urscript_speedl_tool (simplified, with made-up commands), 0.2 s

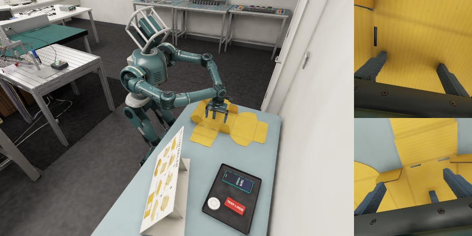R 240 818 931, 1 100 -1, -89 2 46, 110. L 281 912 1096, 1 100 0, -45 0 -89, 97. Base. Camera 926, -1 66 75, 100 1 0

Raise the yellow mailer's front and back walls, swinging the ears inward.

right: speedl(in_tool([-0.005, -0.175, 0.048, 0.11, -0.03, 0.01]), a=5)
right: rq_move(0)
left: speedl(in_tool([0.000, 0.000, 0.000, 0.00, 0.00, 0.00]), a=5)
left: rq_move(28)
set_base([0.000, 0.000, 0.00])
